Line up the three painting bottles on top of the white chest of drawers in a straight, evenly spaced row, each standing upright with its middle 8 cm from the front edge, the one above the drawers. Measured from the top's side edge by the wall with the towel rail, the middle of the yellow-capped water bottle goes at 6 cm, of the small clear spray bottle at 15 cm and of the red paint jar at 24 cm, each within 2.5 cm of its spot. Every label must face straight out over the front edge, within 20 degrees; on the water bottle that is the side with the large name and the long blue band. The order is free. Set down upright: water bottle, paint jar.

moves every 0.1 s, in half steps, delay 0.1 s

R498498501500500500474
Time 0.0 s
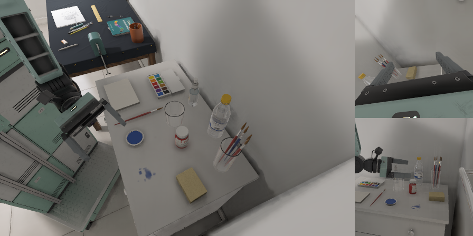C554 R458604308573513433432524431110e403513357

R507502515501498502500
R522506536503494505500
R538512559504490511500
R548518576507486515500
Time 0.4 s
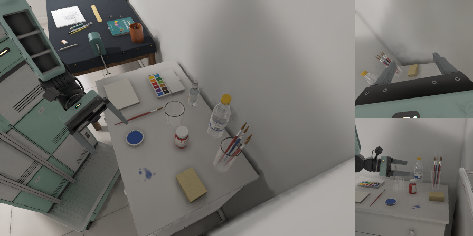C554 R461605312574516435433523429084e402513357

R555522588507482519500
R558524593508480521500
R559526595508478521500
R559526595507476524500
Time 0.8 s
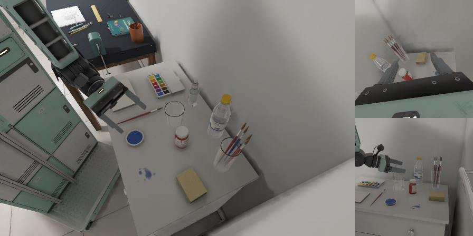C554 R473610330579529446439518422084e401512358

R558526596505474525500
R557526594505474525500
R556526597505474525500
R557526599505474527500
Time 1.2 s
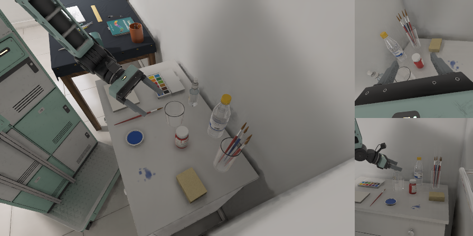C554 R485616350580545461451511413084e402513358

R554524598505472527500
R552524595502472527500
R547524591501472525500
R547526593501472525500
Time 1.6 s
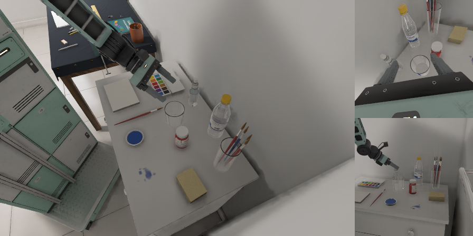C554 R497622370576561477467505406084e406517360

R545524587501472525500
R542524578498474524500
R539526561500480519500
R533528543
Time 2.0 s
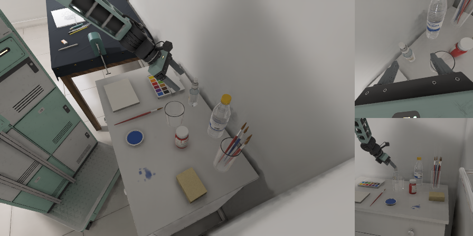C554 R506627388567574490485500401084e413525359

R523524523499496503500
R511514510
hold
hold
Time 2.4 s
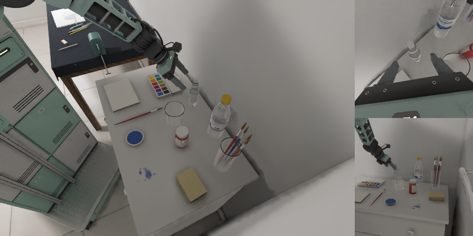C554 R511632392565575492488500401084e419532359

R498498501
R498498501
hold
hold
hold
R497496499
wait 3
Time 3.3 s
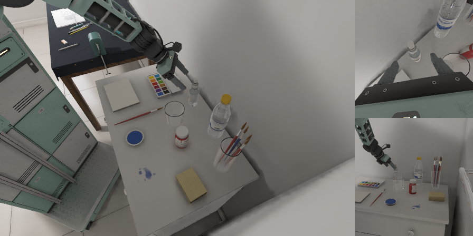C554 R510631392565575492488500401084e419532359

R511518498
R523538496
R534556494
R537560496
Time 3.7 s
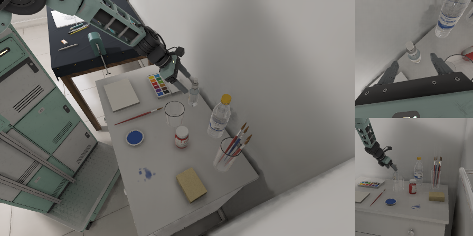C554 R514637391565575492488500401084e421536360

R536560497
R531552498
R524538497
R518528499
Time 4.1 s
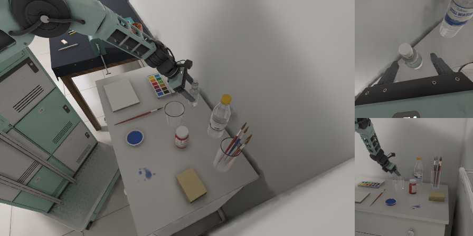C554 R521649391565576492487500401084e427548361

R509512499
hold
hold
R498498501500500500460
R498498501500500500460
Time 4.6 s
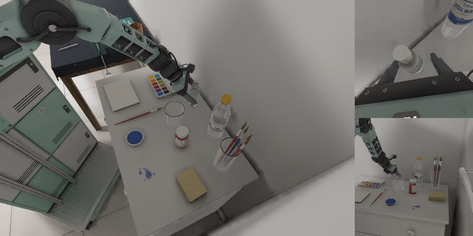C554 R523651390565575492488500401084e429553360

R498498501500500500460
hold
R497498499500500500460
R497498499500500500489
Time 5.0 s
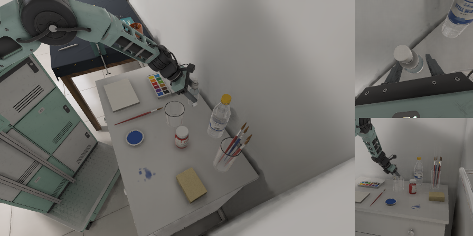C554 R523651391565575492488500401060e429553360

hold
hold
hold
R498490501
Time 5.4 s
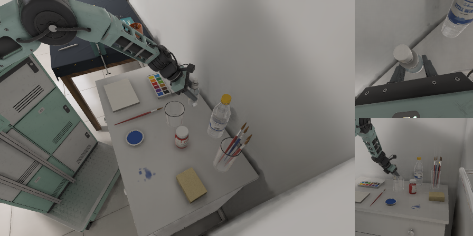C554 R523651390565576492488500401042e429553360

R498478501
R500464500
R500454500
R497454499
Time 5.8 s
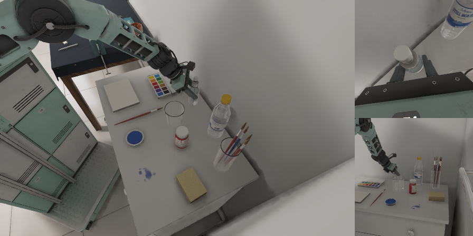C554 R523648390565575492488500401043e428550359

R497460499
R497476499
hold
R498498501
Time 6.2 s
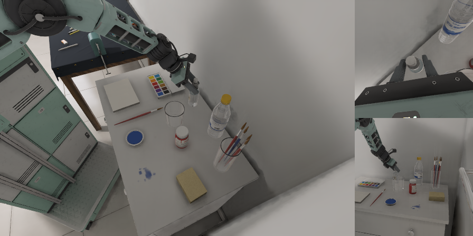C554 R523640390565575492488500401043e427545358

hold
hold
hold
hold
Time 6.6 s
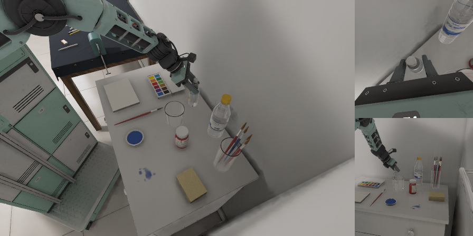C554 R523640390565576492488500401035e427545357

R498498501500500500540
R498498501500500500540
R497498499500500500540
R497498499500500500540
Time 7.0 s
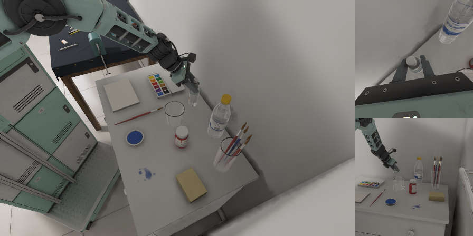C554 R523640391565576492488500401035e427545357

R498498501502500499529
R498498501
hold
hold
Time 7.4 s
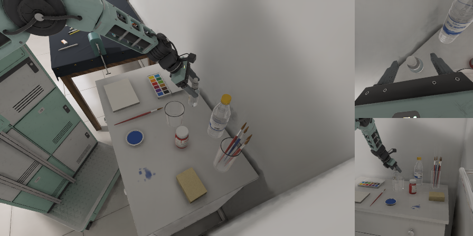C554 R523640391565575492488501401084e427545358

R497512499
R497538499
R498552501
R500548500
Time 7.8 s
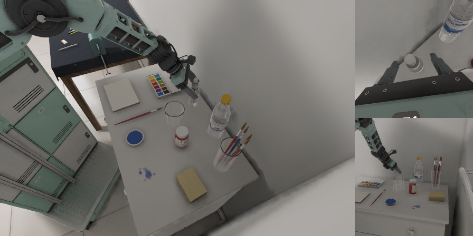C554 R523644390565576492488501401084e428547359

R498532501
R497514499
R498500501
hold
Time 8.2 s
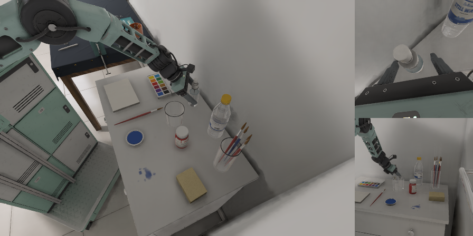C554 R523651390565575492488501401084e429553361

R498498501500500500460
R497498499500500500460
R497498499500500500460
hold
R498498501500500500468
hold
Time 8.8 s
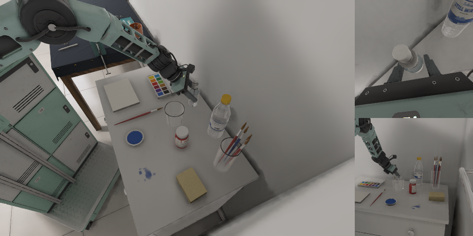C554 R523651390565576492488501401044e429553361

hold
hold
hold
hold
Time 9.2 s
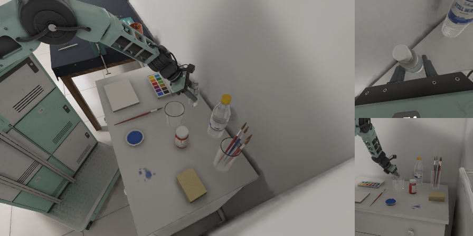C554 R523652390565576492488501401042e429553361

R498492501
R498484501499500498490
R500470500
R498458501500500500500
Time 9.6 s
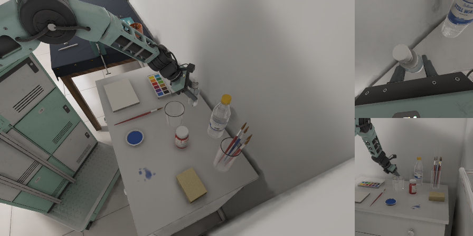C554 R523651390565576492488500401042e428552360

R499452498
R497456499
R497466499
hold
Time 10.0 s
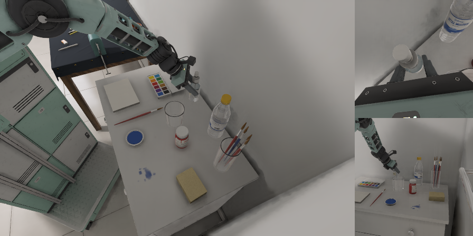C554 R523642390565575492488500401042e427546358

hold
R498498501
hold
hold
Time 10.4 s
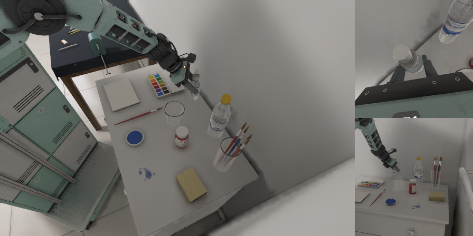C554 R523640390565576492488500401042e427545358

hold
R504478476
R509456453500498500500
R512440430500492500500
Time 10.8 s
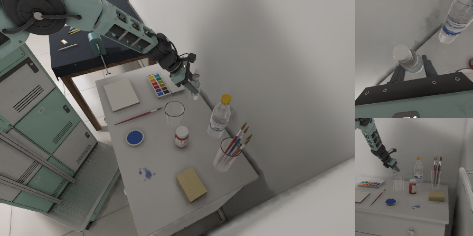C554 R523639389565576492488500401042e427544357

R507438419500488500500
R502438406500484500500
R492444402500482500500
R484454400500480500500
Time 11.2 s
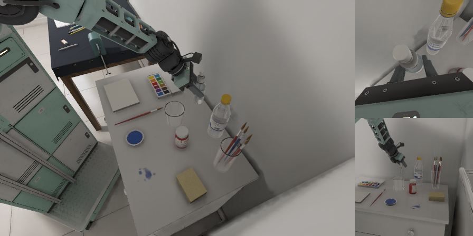C554 R525627373566575497495500400042e425532344

R477464399500478500500
R468476396500476500500
R456488400500474500500e469458465
R455498413498476501500e471470510
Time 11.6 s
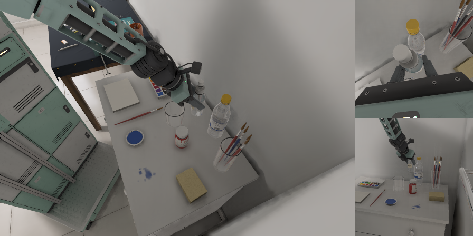C554 R522620354566575506509500400042e420520329

R456502426500478500500e480480517
R453510433500480500500
R447516422500478500500
R436526417500474500500
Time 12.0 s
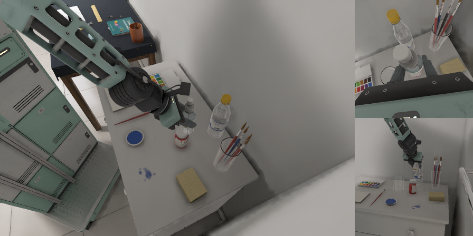C554 R512620334563575518528500404042e416515330

R430536418500472500500
R427544425500472500500
R426552430500472500500
R425556438500474500500
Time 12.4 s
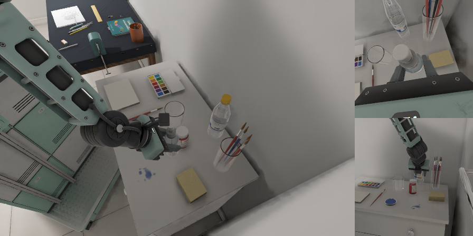C554 R498628318559575530545500411042e417515320

R427560444500474500500
R436558455500478500500
R449556465500484500500
R464550479500492500500
